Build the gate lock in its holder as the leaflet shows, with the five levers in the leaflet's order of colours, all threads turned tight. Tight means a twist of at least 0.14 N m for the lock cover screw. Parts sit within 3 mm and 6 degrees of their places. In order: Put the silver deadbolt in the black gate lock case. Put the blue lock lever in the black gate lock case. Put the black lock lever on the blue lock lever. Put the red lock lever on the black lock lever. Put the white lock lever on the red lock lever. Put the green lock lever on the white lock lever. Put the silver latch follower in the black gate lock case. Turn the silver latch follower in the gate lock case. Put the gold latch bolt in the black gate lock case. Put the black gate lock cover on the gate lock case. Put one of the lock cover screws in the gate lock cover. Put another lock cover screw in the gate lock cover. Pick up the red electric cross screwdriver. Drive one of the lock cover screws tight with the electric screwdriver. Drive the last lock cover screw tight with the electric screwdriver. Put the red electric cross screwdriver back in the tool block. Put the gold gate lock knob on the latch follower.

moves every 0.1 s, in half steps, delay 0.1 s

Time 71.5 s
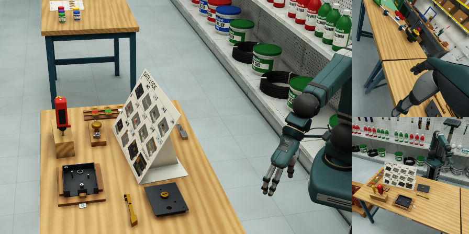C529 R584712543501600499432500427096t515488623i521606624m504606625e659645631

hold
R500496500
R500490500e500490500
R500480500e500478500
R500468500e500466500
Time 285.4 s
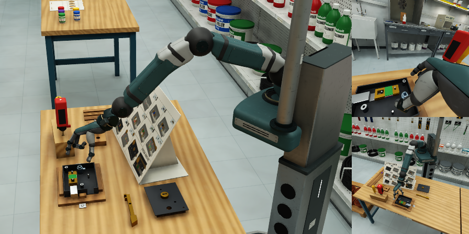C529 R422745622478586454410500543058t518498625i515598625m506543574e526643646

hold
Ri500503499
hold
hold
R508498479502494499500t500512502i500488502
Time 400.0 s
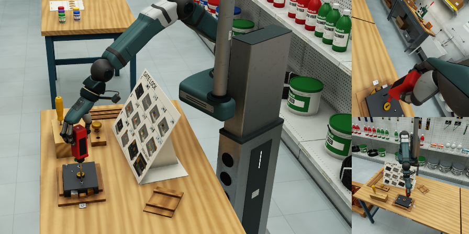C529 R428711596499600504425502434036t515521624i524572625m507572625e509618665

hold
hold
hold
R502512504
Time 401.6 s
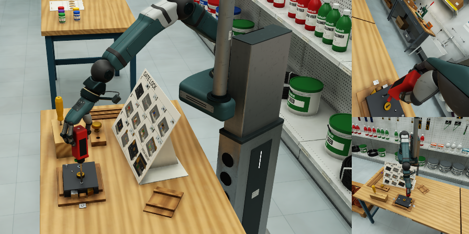C529 R428712596499600504425502434036t516521624i524572625m507572625e509618665

hold
Rt503527492m499488497
hold
hold
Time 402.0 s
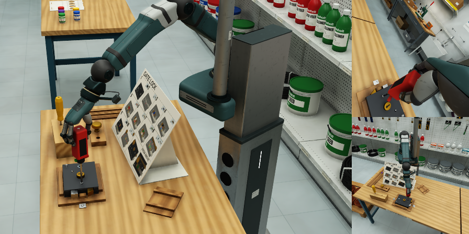C529 R428712596499600504425502434036t516521624i524572625m507572625e509618665

hold
hold
hold
hold
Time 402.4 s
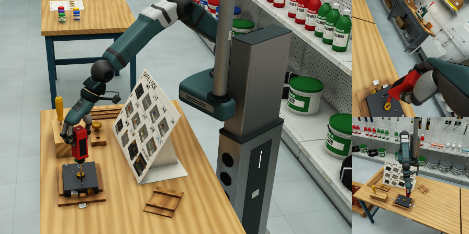C529 R428712596499600504425502434036t515521624i524572625m506572625e509618665

hold
hold
hold
R498510505t510526493i499489498m498484496
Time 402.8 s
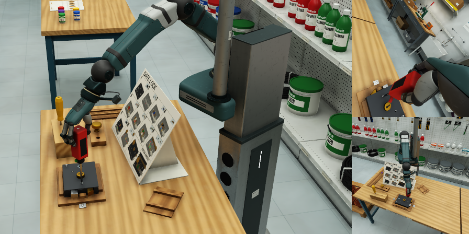C529 R429712596499600504425502434036t510521623i524571625m507574626e509618665

Rt515526493
hold
Rt521527493i498492498m498483495
hold
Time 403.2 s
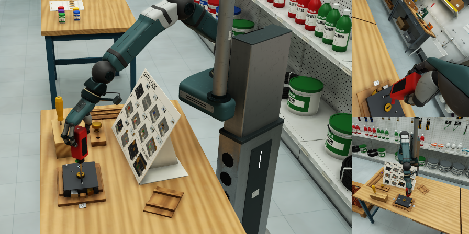C529 R429712595499600504426501433035t504522623i525568625m507574626e509618665

Rt523528493
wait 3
R494504511t521525494i498493498m497485496
R495500513t519520496i498495499m497488497
R492500512t517516497i498496499m498489497
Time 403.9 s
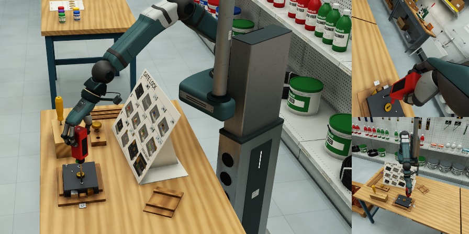C529 R429712595499600504426502433035t506521623i525569625m507574626e509618665

R492500512t516513498i498497499m498490498
R494498511502502499500t515512499m499491498
R495498509503498501500t514510499i499498500m499492498
R497496508503496503500t513510499i499498500
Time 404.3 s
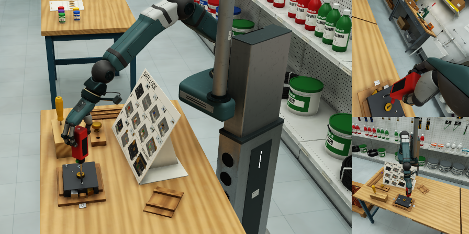C529 R429712595499600505426502432037t507520624i524570625m507574626e509618665

R498496505503494503500t512509499
R501496502504490505500t510509499m499493498
R504496500507488506500t509509499
R506496499507486506500t508508499i499498499
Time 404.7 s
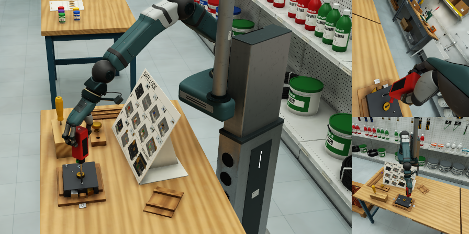C529 R430712595496600508431503428038t511519624i524571625m507574626e510618665

R506496499506486508500
R506496499506484508500m499493498
R509496501506484508500i500497500
R509496501506486508500
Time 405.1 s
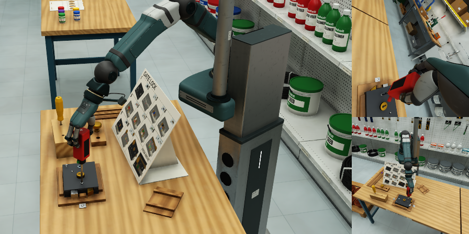C529 R431712594489599512440503420039t515519624i523572625m507574626e511617664

R511496500506486508500
R511496500506486508500
R511496500504486509500
R506496499502492506500
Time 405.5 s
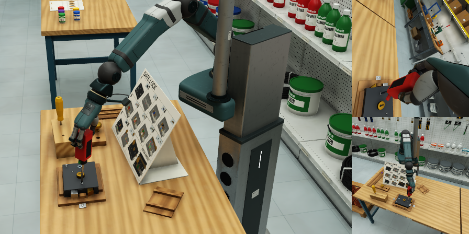C529 R433712594482597514449503414039t518519624i524572626m506573626e512616664

R503494501t499508499m500495499
hold
hold
R501496502t498510498i499495499
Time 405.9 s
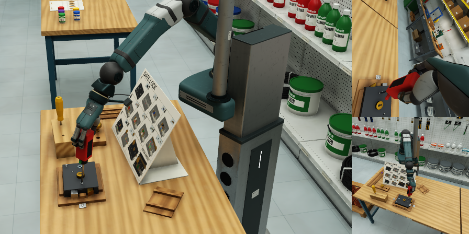C529 R434711593479597515452503412038t518519624i524572626m506572626e513615664

R500494500t498519496i499491498m499491497
R500492500t499528493i499487497m499487496
R503492501m499486495
Ri499486497
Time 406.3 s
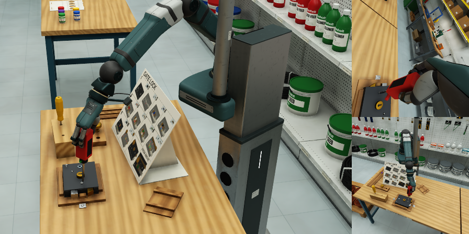C529 R434711593479597515452503412037t516520624i523572625m506572626e513615664

Rm500485495
hold
hold
R494486507500502500500
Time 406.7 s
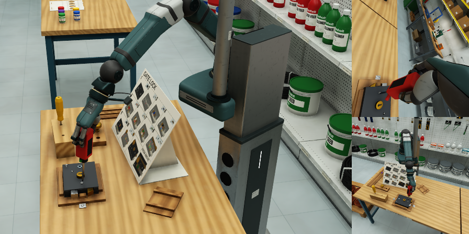C529 R434710593479597515452503412036t516520624i524571626m506572626e513615665

R481474517499508498500
R451470547497522493500
R420474582493536488500
R407478603492544486500
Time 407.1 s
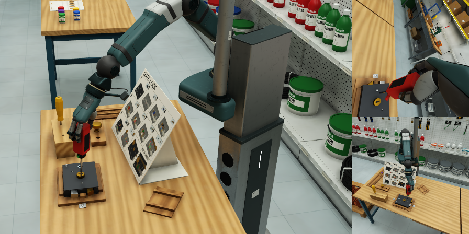C529 R429706598482597515446503416036t516520625i524571626m506572626e512614667

R412482605493542488500
R435494582494532492500
R460506554496522495500t500527492
R482512529
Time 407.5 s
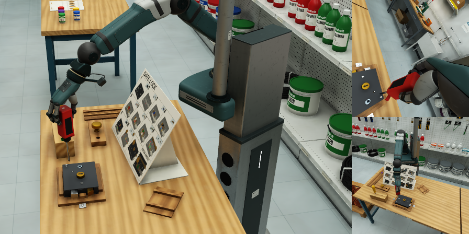C529 R411704618496599512423505436036t516520625i524571626m506572626e504617675

R494512511
R499506503500500500500
hold
R501498502
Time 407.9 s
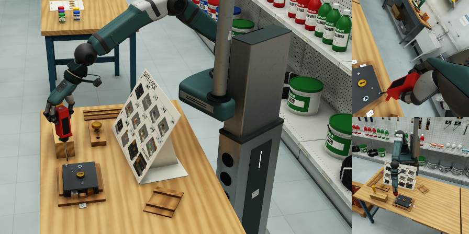C529 R410707621497599512422505438036t515520624i524571626m506572626e503618675

hold
hold
R500502500
R500506500
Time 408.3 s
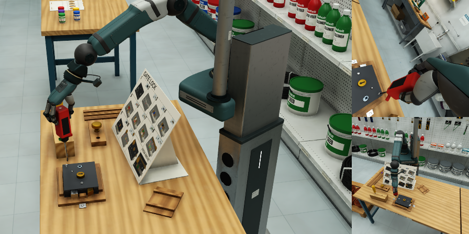C529 R410707621497599512422505438036t515520624i524571626m506572626e503618675

R501508502498502501500
R501508502
R501508502
R500506500
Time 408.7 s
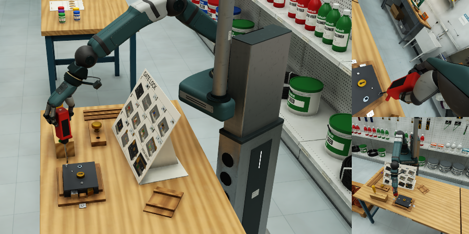C529 R410709621497599511421504439036t515520624i524571626m506572626e502618675

R502506499
R502506499
R503506501
R501508502
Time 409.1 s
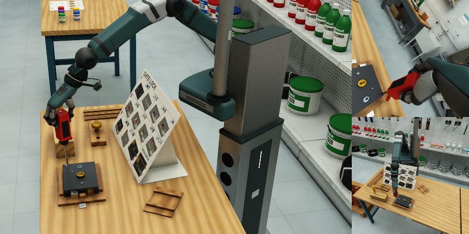C529 R410710621496599511421504439036t515520624i524571626m506572626e502619674

R500508500
hold
R502508499
hold
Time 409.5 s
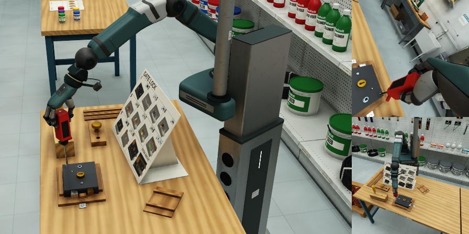C529 R410710621496599511421504439036t514520624i524571626m506572626e502619674

R505508502
R506508504
R502508506
R500510504
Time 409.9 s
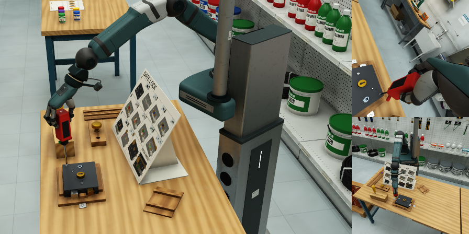C529 R410710621496599511421504439036t514520624i524571625m506572626e502618674

R497510503
R496510502
R499510498
R500510496
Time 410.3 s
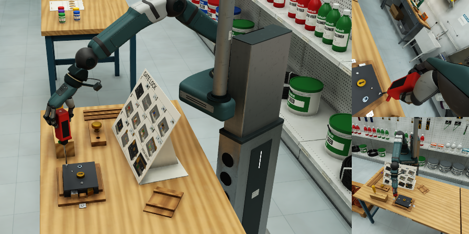C529 R409710621496599511421504439036t514520624i524571625m506572626e502619675

R505510496
R506510499
R505510502
R504510505
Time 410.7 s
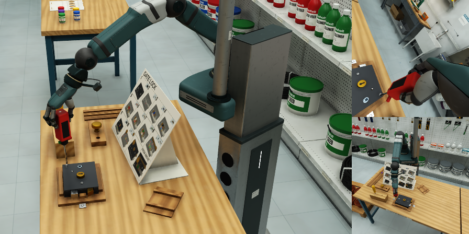C529 R410710620496599511421504439036t514520624i524570625m506572626e502619674

hold
hold
hold
R500512500
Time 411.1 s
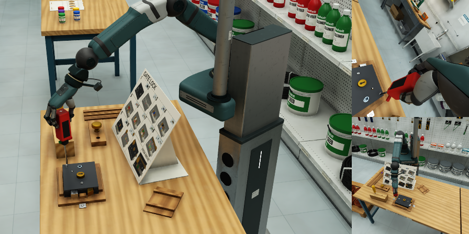C529 R410710621496599511421504439036t514520624i524570625m506572626e502619674

hold
R501512502
R501512502
Rt503527493i498488497m500486496
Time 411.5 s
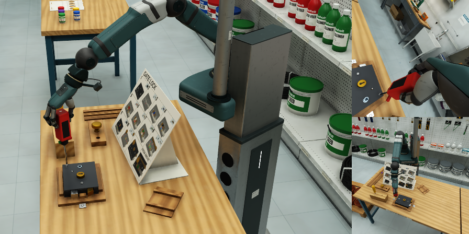C529 R410710621496599511421503439036t514520624i524570625m506572626e502619674

hold
hold
R503514501
hold
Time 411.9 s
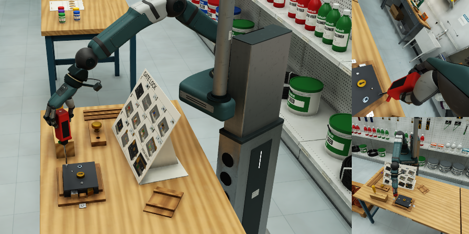C529 R410710621496599511421504439036t514520624i523571625m507572626e502619674

hold
hold
hold
hold
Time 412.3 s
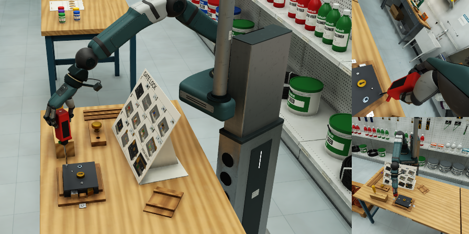C529 R410710621496599511421504439036t514520624i523571625m507572626e502619674

hold
R501516502
hold
hold
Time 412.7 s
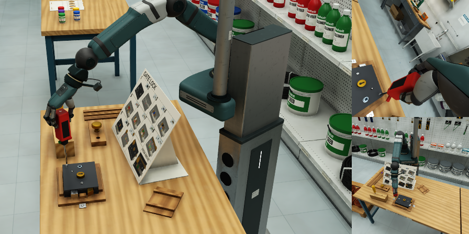C529 R410710621496599511421503439036t514520624i523571625m507572626e502619674

R503516501t504527493i499488497
hold
hold
hold
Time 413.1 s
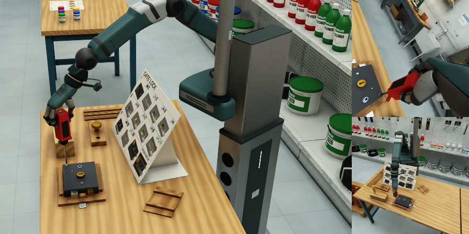C529 R410710621496599511421503439036t515520624i523571625m507572626e502619674

hold
R503518501
hold
hold
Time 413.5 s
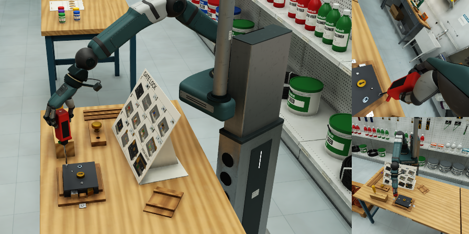C529 R410710621496599511421503439036t515520624i523571625m507572626e502619674

hold
hold
hold
hold
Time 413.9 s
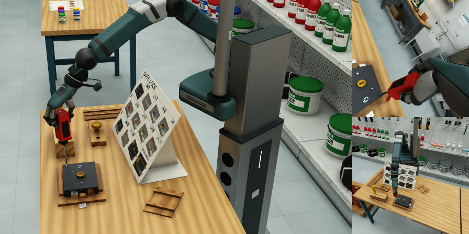C529 R410710621496599511421503439036t515520624i523571625m507572626e502619674

hold
R503520501
hold
hold
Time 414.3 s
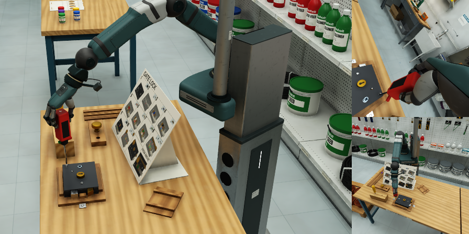C529 R410710621496599511421503439036t515520624i523571625m507572626e502619674

hold
hold
hold
hold
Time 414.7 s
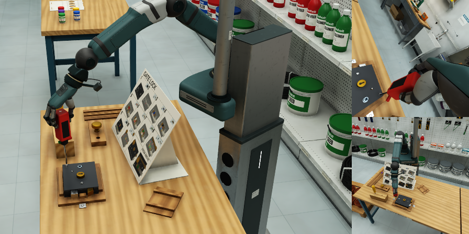C529 R410710621496599511421503439036t515520624i523571625m507572626e502619674

hold
hold
R503512501
R503504501
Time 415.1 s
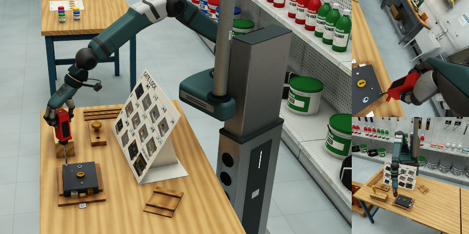C529 R410710621496599511421503439036t515520624i523571625m507572626e502619674

R501494502
R501486502
R500478500
R502476499
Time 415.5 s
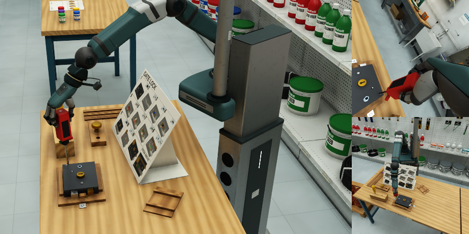C529 R410709621497599511421505439036t516520624i523571625m507572626e502618675

hold
Rt501528492i499488497m499486495
hold
hold
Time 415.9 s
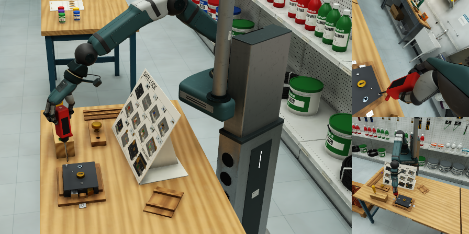C529 R410706621497599511421504439036t516520624i524571625m506572626e503617675

R500502500501498502500
R500508500502494504500
R503512501502494504500
R503510501
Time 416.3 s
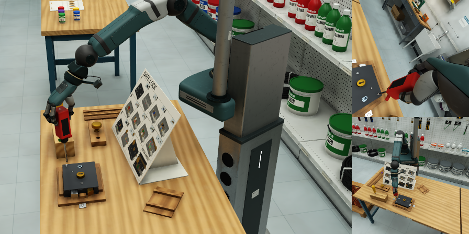C529 R410708621495599512422504437036t516520624i524571625m506572626e503618675

R502506499
R500502500
R500500500
R501500502
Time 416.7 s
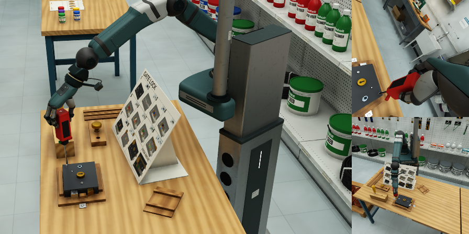C529 R410710621494599512423503436036t516520624i524571625m506572626e503618675

R501502502
R500502500
R500504500
R500506500t500527492i499488497
hold
